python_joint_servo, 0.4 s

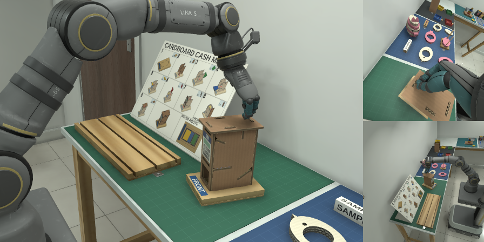R joints -7 33 -1 64 -20 75 123, 599 8 179, 38 28 -88, -22 -90 -38, 0, tips 12 36 105, 18 43 106, 3 41 105. Torso joints 487. Base. Camera 34 -547 473, 52 76 -38, 83 -56 3
arm.servo_j([-0.122, 0.575, -0.013, 1.120, -0.349, 1.317, 2.139])
arm.gripper.move(0.000)
arm.move_thumb(0.012, 0.036, 0.105)
arm.move_index(0.018, 0.043, 0.106)
arm.move_middle(0.003, 0.041, 0.105)
torso.move(0.487)
base.move(0.000, 0.000, 0.000)

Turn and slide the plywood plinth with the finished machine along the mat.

arm.servo_j([-0.135, 0.564, -0.016, 1.102, -0.361, 1.356, 2.136])
arm.move_thumb(0.012, 0.034, 0.105)
arm.move_index(0.018, 0.046, 0.107)
arm.move_middle(0.003, 0.045, 0.106)
